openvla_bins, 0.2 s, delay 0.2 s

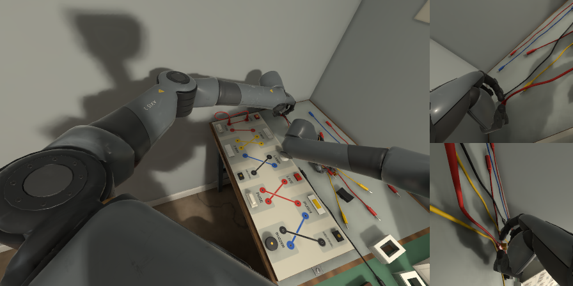R 437 107 620, 27 93 24, 95 -30 5, 9, tips 17 28 108, 26 65 109, 6 44 75, -13 40 67. L 303 -132 753, 2 51 86, -91 36 -19, 0, tips 18 -33 108, 25 -54 109, 6 -45 63, -14 -42 57. Base. Head 28 52. Camera 1393, -2 -61 -79

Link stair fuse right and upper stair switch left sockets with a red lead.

129 128 128 128 128 128 24 128 128 128 128 128 128 128 128 128 128 128 128 128 128 128 128 128 128 1 128 128 128 128 128 128 128 128 128 128 128 128 128 128 128 128 128
